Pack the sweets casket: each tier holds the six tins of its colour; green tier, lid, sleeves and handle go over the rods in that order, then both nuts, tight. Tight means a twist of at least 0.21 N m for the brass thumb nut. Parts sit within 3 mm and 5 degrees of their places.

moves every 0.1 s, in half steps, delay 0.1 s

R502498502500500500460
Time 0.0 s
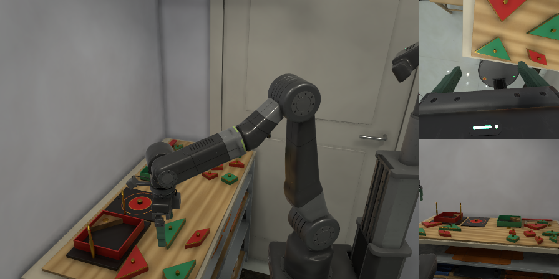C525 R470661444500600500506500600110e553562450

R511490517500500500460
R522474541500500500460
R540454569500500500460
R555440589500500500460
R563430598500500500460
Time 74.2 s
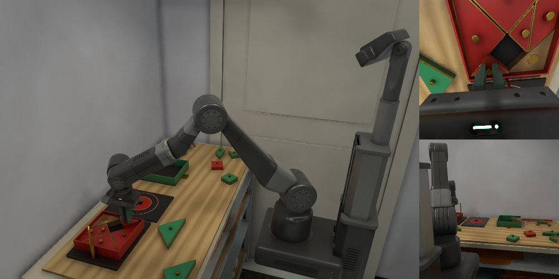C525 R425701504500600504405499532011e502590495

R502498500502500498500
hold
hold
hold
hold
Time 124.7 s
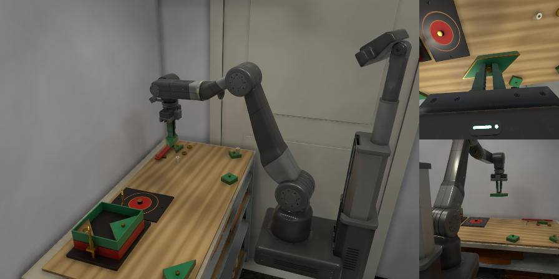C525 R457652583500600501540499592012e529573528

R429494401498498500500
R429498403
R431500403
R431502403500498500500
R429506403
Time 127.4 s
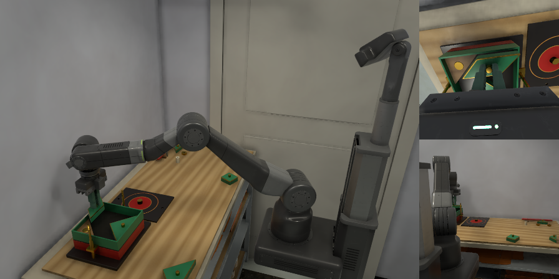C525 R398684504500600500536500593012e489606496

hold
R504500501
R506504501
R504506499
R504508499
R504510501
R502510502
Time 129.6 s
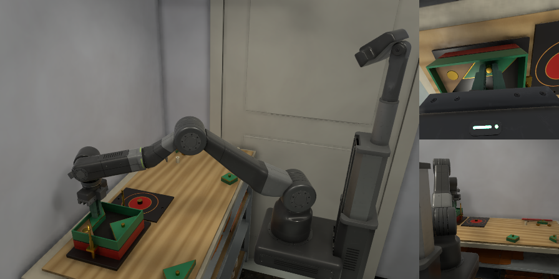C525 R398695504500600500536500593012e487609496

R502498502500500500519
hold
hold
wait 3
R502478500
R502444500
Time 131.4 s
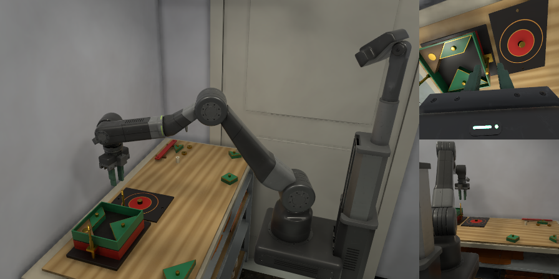C525 R420672528499600500550501586031e508584509

R587498594500518498500
R585498595502518498500
R584498593502518500500
R586498591500518500500
R586498593500518500500
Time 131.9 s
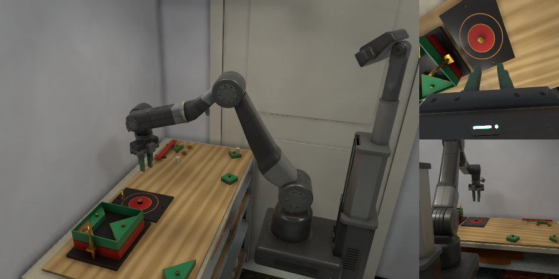C525 R443671554499600500565501576031e522575519

R586498593502518500500
R586500593502518498500
R586502593500520498500
R584504593500518500500
R584504591502518500500
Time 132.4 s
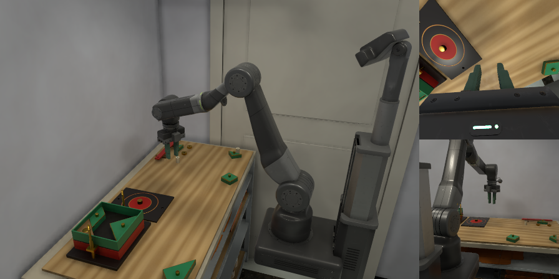C525 R466672580500600499577501564031e532572529

R584506591502518500500
R586512591502518500500
R586516591500518498500
R584518589500518498500
R582522589502518500500
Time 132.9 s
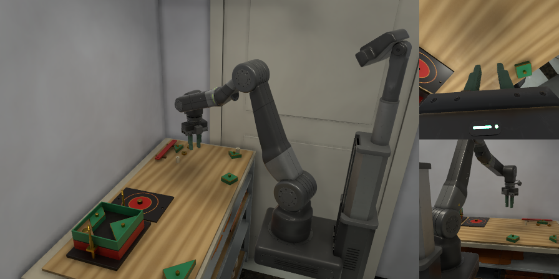C525 R489675606500600499587501549031e538573542

R582526589502518500500
R581530587502518500500
R581538585502518500500
R581542583502518500500
R579546583502516500500
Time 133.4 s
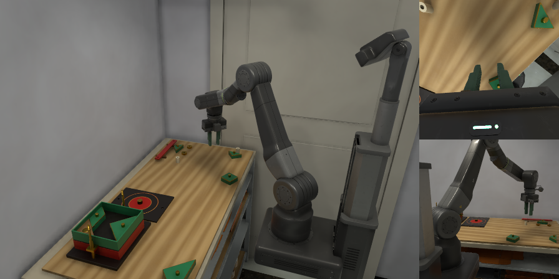C525 R512685630500600500594501534031e543580558

R577548584500516500500
R577550582500516500500
R569546573502516500500
R557536558502512498500
R538522539502508498500
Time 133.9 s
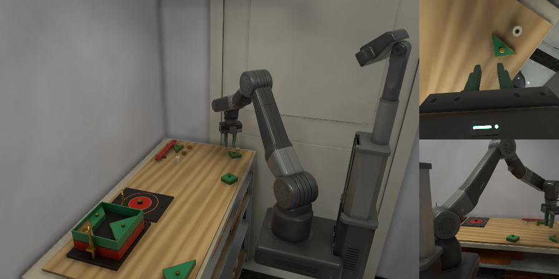C525 R532698653499600500598501519031e548592576

R516510516
R504500499
hold
hold
hold
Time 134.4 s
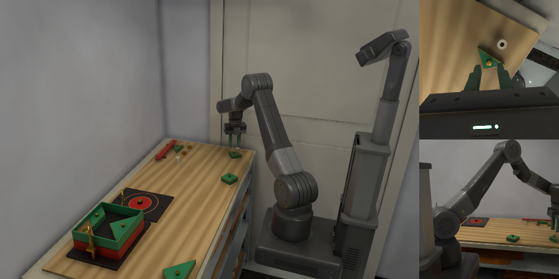C525 R535700656500600500599500517031e549593578

hold
R499498494
hold
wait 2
R500516498
R500534498
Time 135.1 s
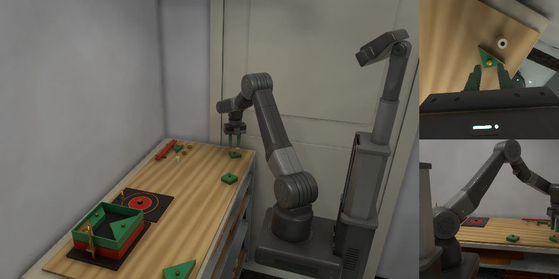C525 R535702656500600500599500517031e548594578

R502540498
R502534498
R502518498
hold
hold
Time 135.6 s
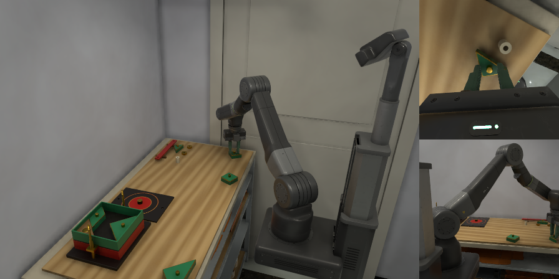C525 R535709656500600500599500517031e547597581

R500498498500500502470
hold
R502498498500500500500
hold
hold
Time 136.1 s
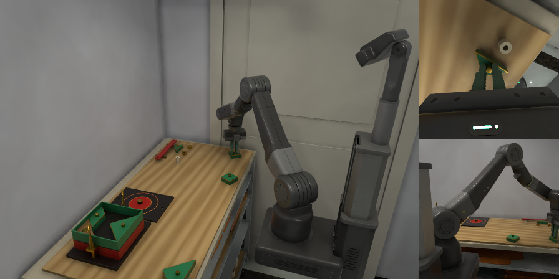C525 R535709656500600500599500517011e547597581

hold
R490472485500496500500
R478444471500490500500
R462426449500484500500
R447422431500480500500
R438422422500476500500
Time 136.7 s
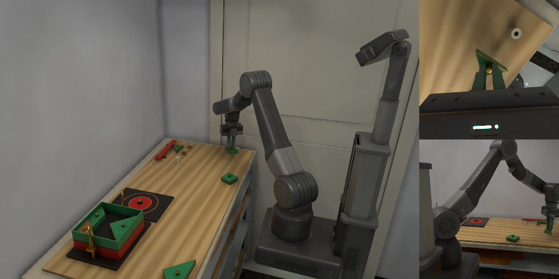C525 R527695646500600500596500528011e546586569

R438424420500476500500
R438426418500476500500
R435426416498474500500
R433432415498472500500
R431442413498472500500
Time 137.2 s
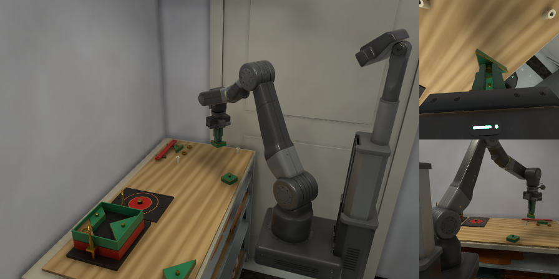C525 R509675624500600500586500550011e544574549

R428450409500472500500
R428456407500472500500
R425462404498472500500
R423466404498470502500
R423472402500470502500
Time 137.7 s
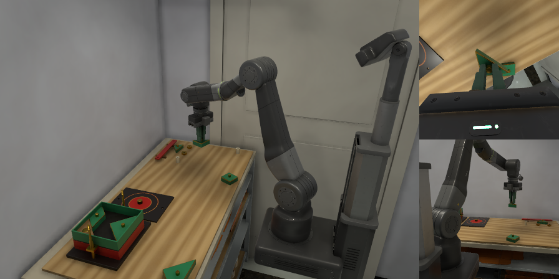C525 R488664598500600500569500572011e542568533

R423478402500470500500
R423484402498470500500
R423486402498468500500
R423488402500468500500
R421492402500470502500
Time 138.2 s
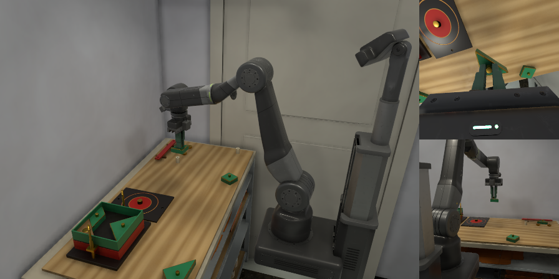C525 R466659571501600501545499589011e537568522

R421496402498470502500
R421498402498470500500
R423498402500470500500
R423498402500468502500
R423498402498468502500
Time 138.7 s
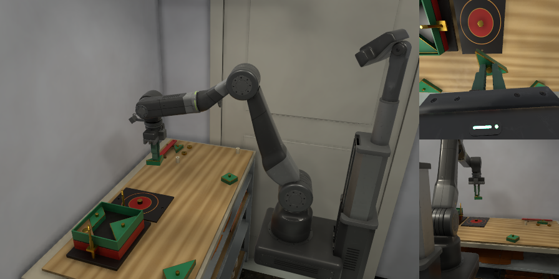C525 R444659544500600501517499599011e527571513

R421500404498470500500
R421500404500470500500
R423500402500470500500
R423498402498470502500
R423498404498470502500
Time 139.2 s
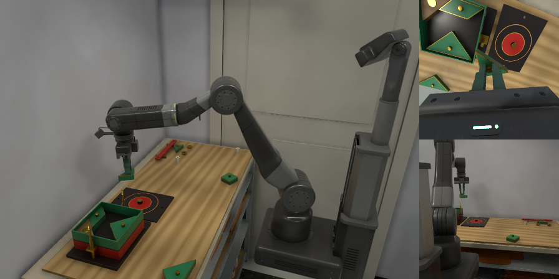C525 R422659517500600501488499599011e512581502

R426500406498470500500
R428504409500470500500
R445518431500478502500
R467536456498486502500
R486564484
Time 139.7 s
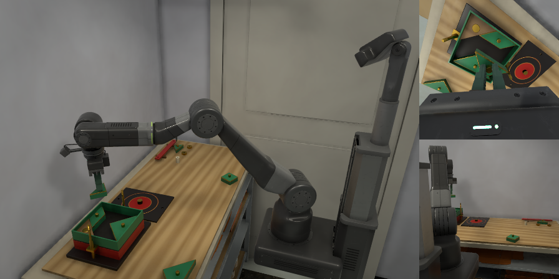C525 R405664496500600500466500594011e498595493

R497590496500498500500
R502592502
R504576501
R502540502
R502510502
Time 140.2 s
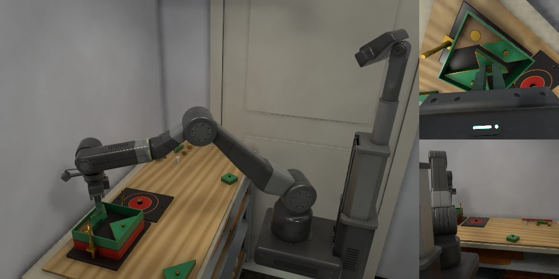C525 R404684496500600500465500594011e494600492

hold
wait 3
R505498503
R505498505
hold
hold
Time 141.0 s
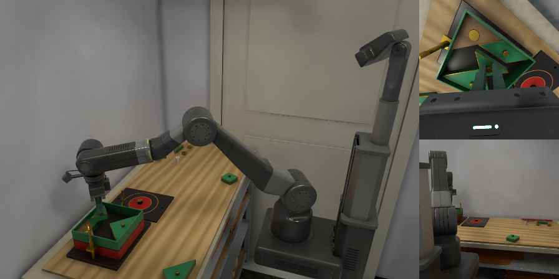C525 R405684496500600500465500594011e494599492

hold
R504500499
R504502499
R504506501
R504508501
R502508502
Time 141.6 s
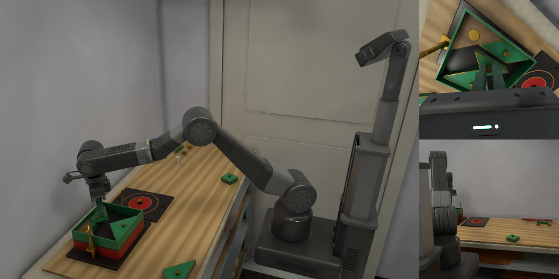C525 R405686496500600500465500594011e494599492

R502508502
R502510502
R502510502
R502508500
R502508500
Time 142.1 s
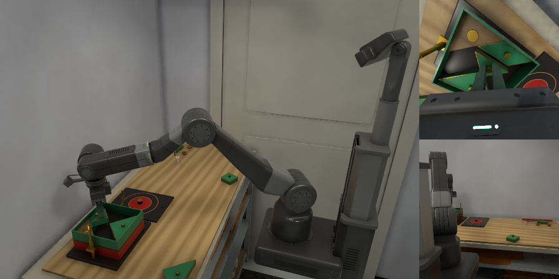C525 R405689496500600500465500594011e493601492

R504508501
R504510501
R502508502
R500508502
R500508502
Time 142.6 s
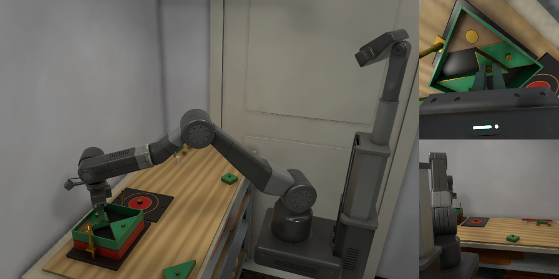C525 R405692496500600500465500594011e492601492

R500510502
R500510502
R502510502
R502506500
hold
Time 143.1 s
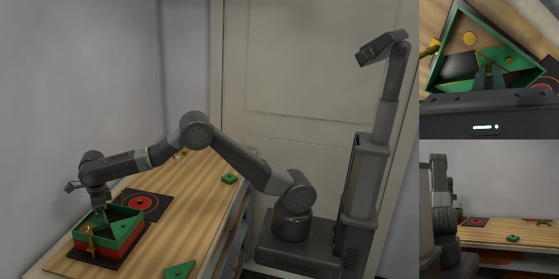C525 R405695496500600500465500594011e491603492

hold
hold
R502498502500500500519
hold
hold
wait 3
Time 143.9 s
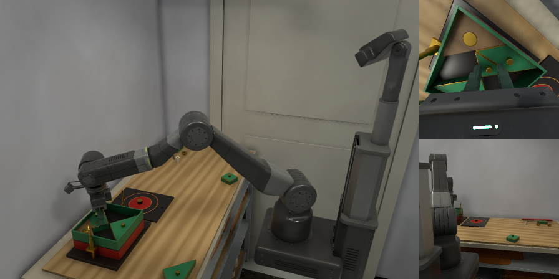C525 R405695496500600500465500594030e491603492

R504480501
R505448505
R509420521500502500500
R517406546500508500500
R525410573498512500500
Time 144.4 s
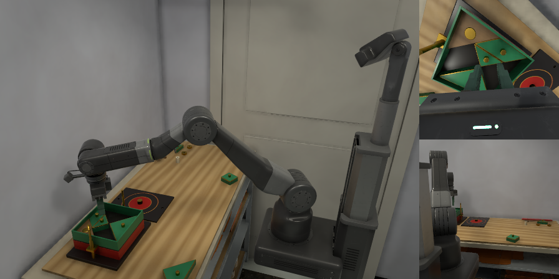C525 R406680501500600501467500595030e496597495

R530424595498516500500
R534442606500518500500
R537458612502518500500
R537472614502518500500
R537482616500520500500
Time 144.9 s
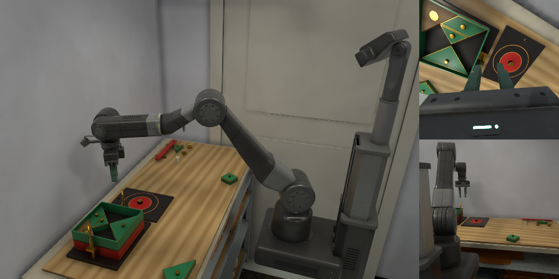C525 R415666530500600500483500599030e503588508

R537488616500520500500
R537490618500520500500
R537494616500518500500
R537500616500518500500
R537504616502520500500
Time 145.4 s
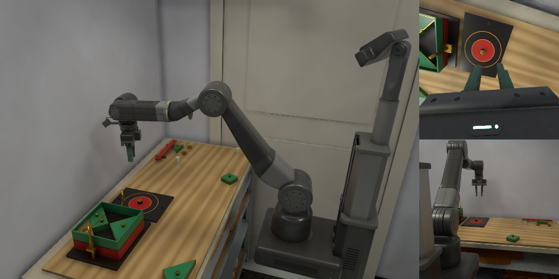C525 R424664562500600499502501600030e507587523

R537508616502520500500
R537512614500520500500
R537518614500518500500
R537526612502518500500
R534532610502518500500
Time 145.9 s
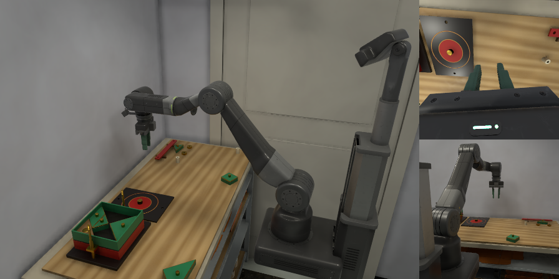C525 R434669594500600500520500598030e507593539

R534542606500518500500
R533550604500518500500
R533558598502518500500
R530564595502516500500
R530570593502516502500
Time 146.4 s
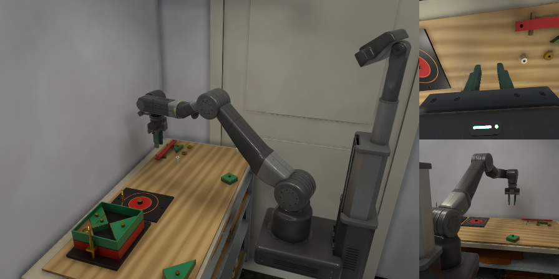C525 R443683623500600500536500593030e505606557

R529572591502516502500
R526564579500514500500
R521554564500510500500
R514534542502506500500
R507512517
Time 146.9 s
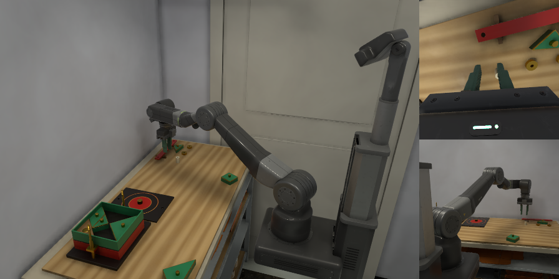C525 R449700643500600500546500589030e504624571

hold
hold
hold
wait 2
R499496494
hold
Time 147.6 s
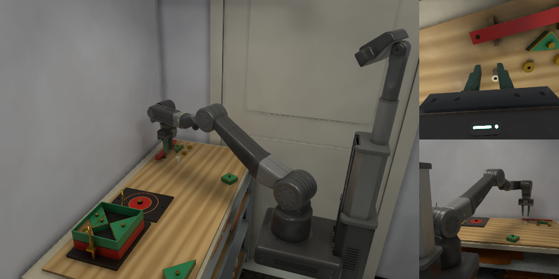C525 R449700643500600500547500589030e504624571

hold
hold
B500497500
R501498496 B500486501
B500471501
B500457502
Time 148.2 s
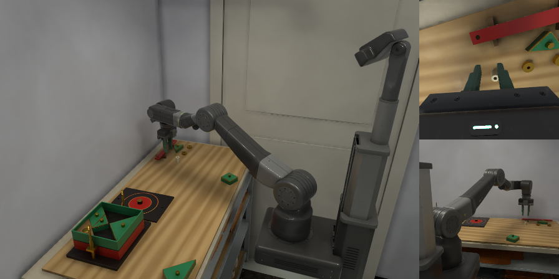C525 R449700646500600501546499589030e506623576

B500449502
B500446503
B500449502
B500458502
B500472501
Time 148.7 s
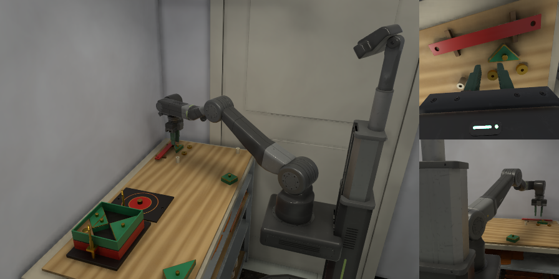C525 R458700672500600500546500589030e514624601

B500488501
hold
R501498496
hold
hold
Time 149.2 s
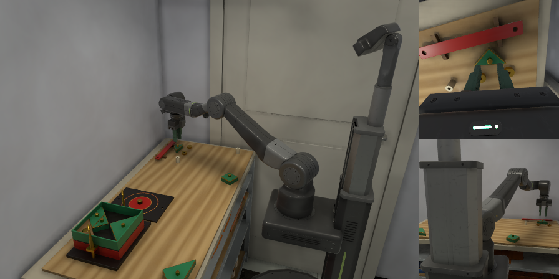C525 R458700675500600500545500589030e515624603

hold
hold
R499516496
R499536496
R499542496
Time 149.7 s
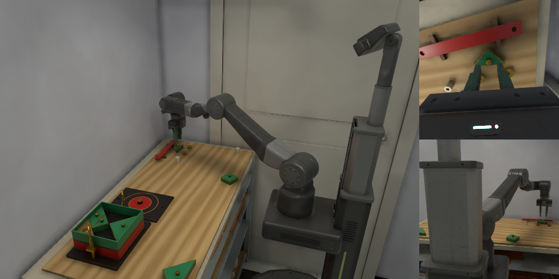C525 R458703675500600500545500589030e514625604

R500534498
R502518498
R502504498
hold
R502498498500500500470
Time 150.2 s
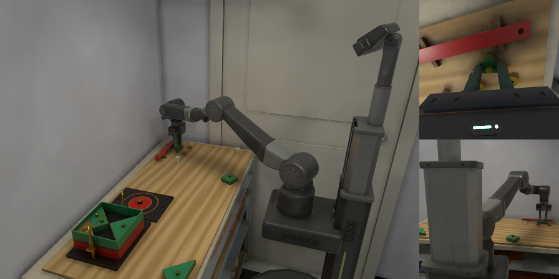C525 R458709675500600500545500589030e514627604

hold
hold
hold
hold
hold
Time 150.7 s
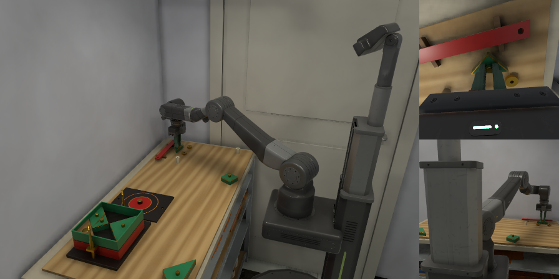C525 R458709675500600500545500589012e514627605

hold
hold
R498462488500502502500
R497426476500504500500
R494400458500508500500
R492396447500510500500
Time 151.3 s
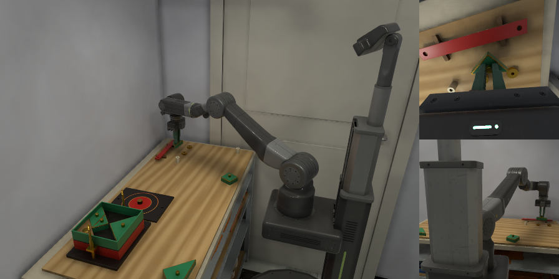C525 R457696671500600500548500587011e515618600

R489394441500512500500
R489402437500512500500
R487416425500514500500
R483428412500518500500
R479442396498520498500
